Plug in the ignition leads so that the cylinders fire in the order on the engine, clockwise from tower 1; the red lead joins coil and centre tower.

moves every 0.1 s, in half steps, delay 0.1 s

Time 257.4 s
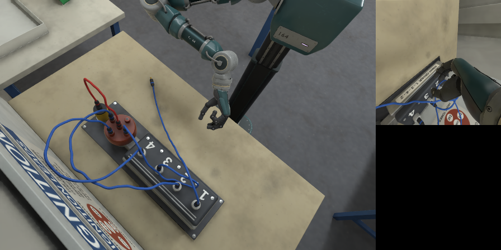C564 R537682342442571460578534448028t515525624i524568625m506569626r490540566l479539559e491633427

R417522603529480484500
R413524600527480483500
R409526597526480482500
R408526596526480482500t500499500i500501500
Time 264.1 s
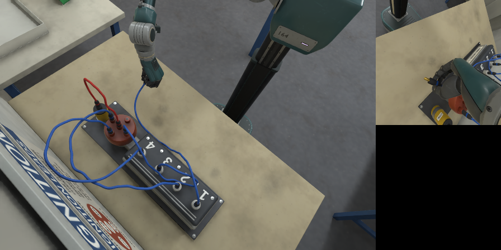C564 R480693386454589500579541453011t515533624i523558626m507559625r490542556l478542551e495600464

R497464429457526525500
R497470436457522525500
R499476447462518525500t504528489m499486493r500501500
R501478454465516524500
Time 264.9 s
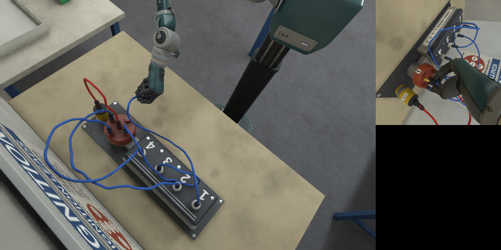C564 R476680361423560478545526415010t514533624i523558626m507560625r490543556l478542551e494603462

R492486450464520536500t506528489
R488496452463520540500e480558436
R482510457466522540500
R478522469471520536500
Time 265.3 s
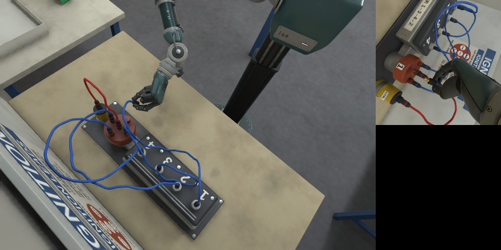C564 R474678352409535478528513405010t515533624i523558626m507559625r490543556l478542551e491612452

R475536484478518531500
R476536495485514524500
R480530497492508514500
R488518499497504508500
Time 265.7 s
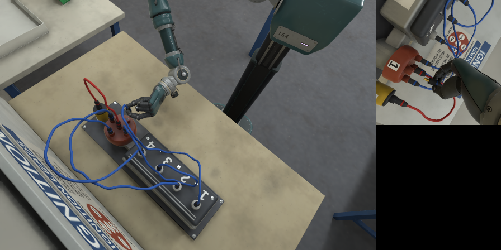C564 R468683347402512486515501401010t515533624i523558626m507559625r490543556l478542551e490625440

R496508499
hold
hold
hold
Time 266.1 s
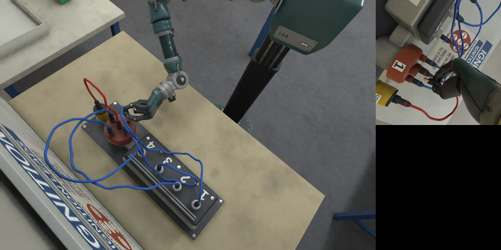C564 R466685347401508487513500401010t515533624i523558626m507559625r490543556l478542551e490628438

hold
hold
hold
hold
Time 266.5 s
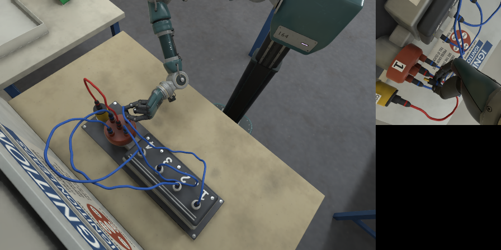C564 R466685347401508487513501401011t515533624i523558626m507559625r490543556l478542551e490628438

hold
hold
hold
hold
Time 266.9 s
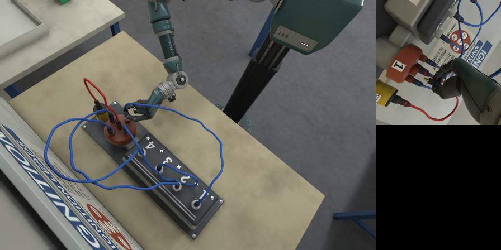C564 R466685347401508487513501401011t516533625i523558626m507559624r490543556l478542551e490628438

hold
hold
hold
hold
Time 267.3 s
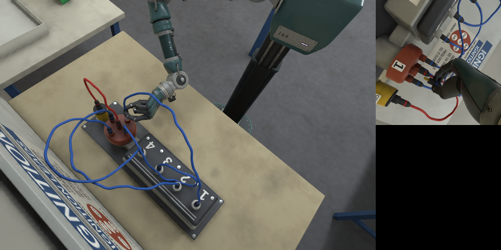C564 R466685347401508487513501401011t516533625i523558626m507558624r490543556l478542551e490628438

hold
hold
hold
hold
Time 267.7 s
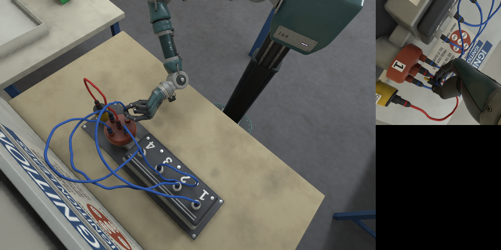C564 R466685347401508487513501401011t516533625i523558626m507558624r490543556l478542551e490628438

hold
hold
hold
hold
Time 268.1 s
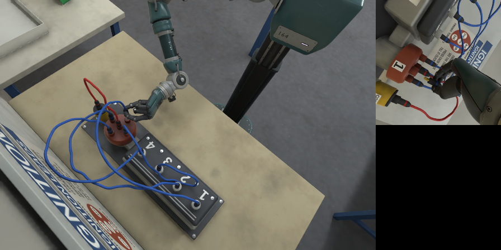C564 R466685347401508487513501401011t516533625i523558626m507558624r490543556l478542551e490628438

hold
hold
hold
hold
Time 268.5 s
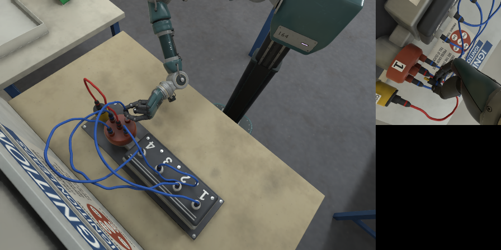C564 R466685347401508487513501401011t516533625i523558626m507558624r490543556l478542551e490628438

hold
hold
hold
R502504501496500502500
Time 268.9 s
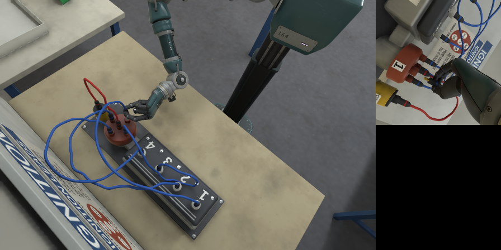C564 R466685347401508487513501401011t516533625i523558626m507558624r490543556l478542551e490628438

R502510501493500502500
R500516500490500503500
R498514499489500505500t503528489i498486494
R501514498492500504500
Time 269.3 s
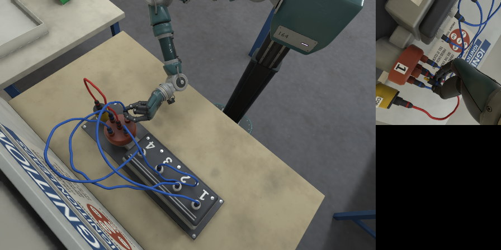C564 R466688347401506487513496401011t516533625i523558626m507558624r490543556l478542551e491629437

R503510500493500502500
R503504500496500502500
hold
hold
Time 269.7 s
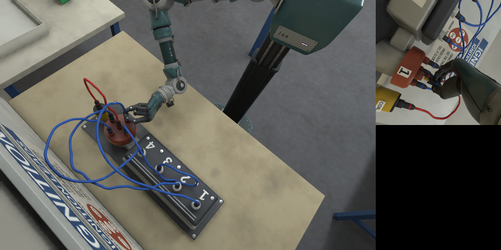C564 R466689347401504486513492401010t516533625i525557625m507558624r490543556l478542551e491632435

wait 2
R503502502498500503500
R503508502495500504500
R503512502
R502510501
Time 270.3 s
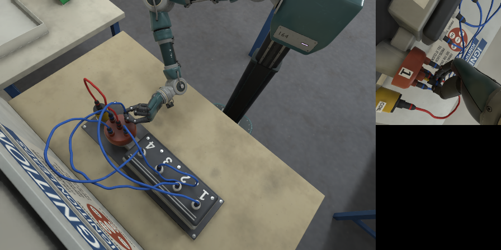C564 R466691347401502486513490401010t516533625i525557625m507558624r490543556l478542551e492633435

R503504500
hold
hold
hold
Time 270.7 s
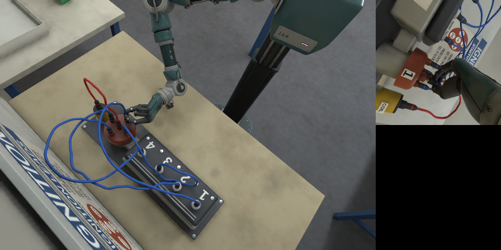C564 R466692347401502486513490401010t516533625i525557625m507558624r490543556l478542551e492634434

hold
R502502501t504532486i496485494m498485493
R502510501498500499500t504535484i496484493m498484492
R503516502495500496500i496483492m498484491
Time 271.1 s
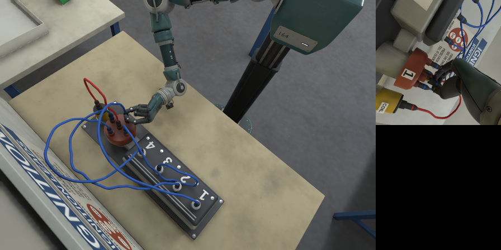C564 R466692347401502486513490401010t515533625i524558625m507558625r490543556l478542551e492634434

R503520502494500495500
R502516504495500496500t506536483
R502518504496500495500m500485492
R502520507498500493500
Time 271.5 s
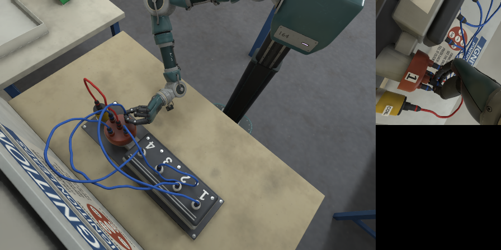C564 R465694347401503486513486402010t513533624i524557625m505559624r490543556l478542551e493636433

hold
Rt508535484m498482491
hold
R504512505501500498500
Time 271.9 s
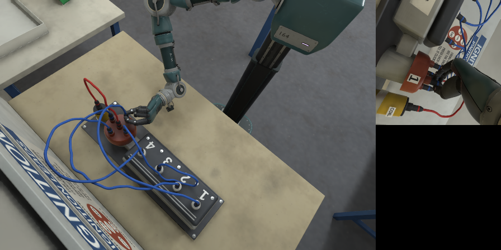C564 R465695347401505486513484402010t512534624i524558625m502560625r490543556l478542551e493637433

Rt511534484i497482492m504485493
hold
hold
Ri495483493m503484492
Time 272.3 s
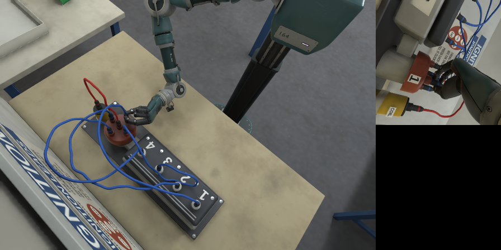C564 R465695347401505486513483402010t512534624i526557625m503560625r490543556l478542551e493637433

R502500501500500500500t508527489i495487495m502487494
R502500504501500498500t502509497i498496498m500495498
Rt499499500i501500500m498500500
R504496505t499499500i501501500m499501500
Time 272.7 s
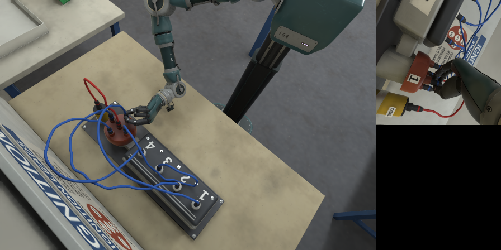C564 R465695347401506486513484402011t512534624i525559625m504561625r490543556l478542551e493637434

R504492505t500498500i500501500m499501500
R506488505t500498500i500501500m499501500
R512486504t501494500i500505499m499505499r500499501l500499501
R525486506t502494500i499507499m501507499r500500503
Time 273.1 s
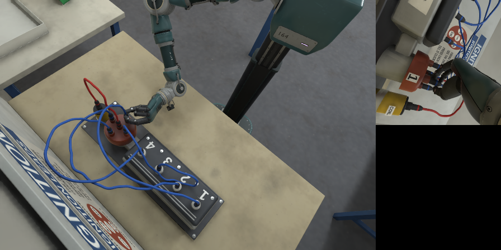C564 R466694347401506486513484402017t512531624i527562626m503563625r490543556l478542551e493636434

R540484507501500498500t502498500i498504499m502503500r500500504l501498505
R556474508500496493500t502498500i498504500m503503500r500499503l501499504
R565460510499492484500t501497500i498503500m502503500r500497504l501498504
R563448512498484472500t501495500i499504500r500497504l500499504
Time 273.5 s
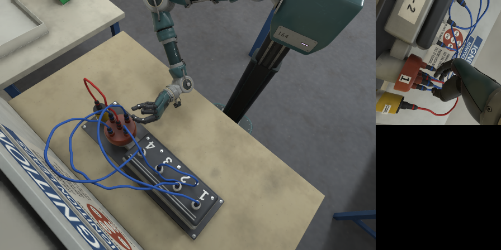C564 R474690349402510484514484402027t514527624i525568625m505569625r490542560l479540555e492635436

R559440514499478460500l500500504
R555436520501474454500t501495500i500505500m501504500r500500502
R553438526503472452500m501503500r500500502
R552450538504470451500t500494500i500506500m500506500
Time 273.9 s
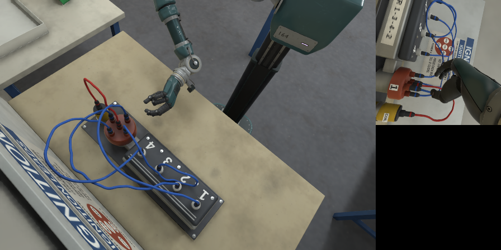C564 R486679351412536470523479405037t515521624i524573625m506573625r490540564l478539559e491622447

R552462548505470452500t500497500i500502500m500502500r500500501
R549474558505470452500t500493500i500506500m500506500
R545482560506470455500t500497500i500502500m500502500
R538490560508470459500t500493500i500507500m500507500e549426568
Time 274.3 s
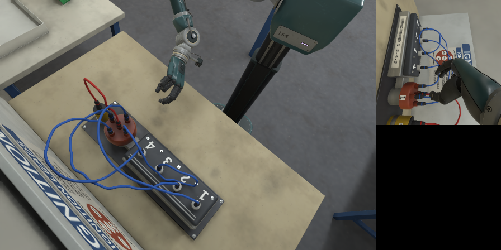C564 R497673361436563456535472410049t515515624i524578625m506579625r490540566l478539559e495601464

R534494555508472461500t500499500i500501500m500501500e552452568
R528498550509478467500t500495500i500506500m500505500
R523502544508484476500
R520502537507488483500
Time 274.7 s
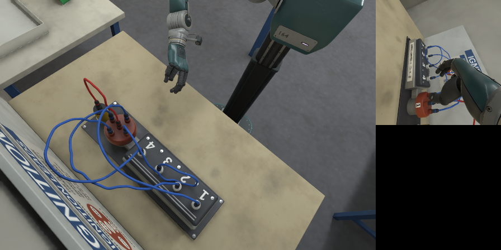C564 R505672372462578450542467416058t515511624i524583625m506583625r490540566l478539559e505590477

R522502531505492489500
R522502524
R516500512
hold
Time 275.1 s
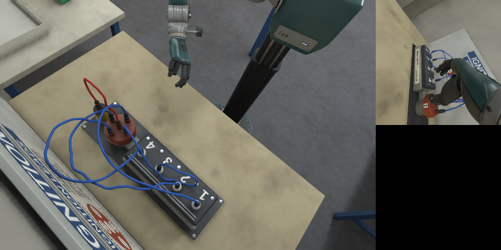C564 R508673378470582451544466417062t515509624i524586625m506585625r490540566l478539559e509585481

hold
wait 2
R504502498
R505504496
hold
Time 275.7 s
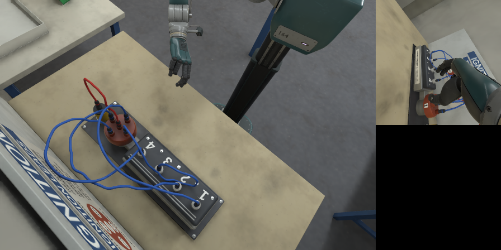C564 R509673378470582451544466417062t515509624i524586625m506585625r490540566l478539559e510585481

hold
hold
R504500498
hold
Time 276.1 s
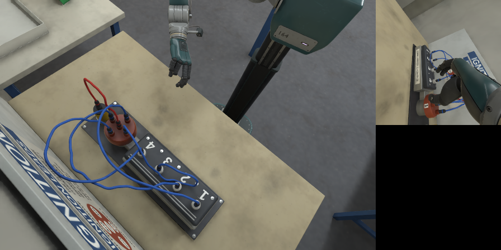C564 R509673378470582451544466417062t515509624i524586625m506585625r490540566l478539559e509585481

hold
hold
hold
hold
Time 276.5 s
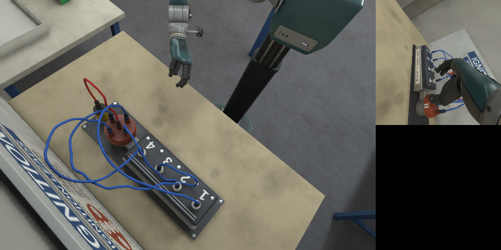C564 R509673378470582451544466417062t515509624i524586625m506585625r490540566l478539559e509585481

hold
hold
hold
hold
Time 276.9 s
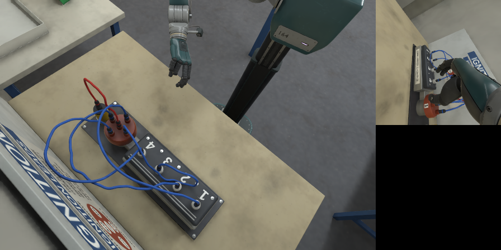C564 R509673378470582451544466417062t515509624i524586625m506585625r490540566l478539559e509585481

done
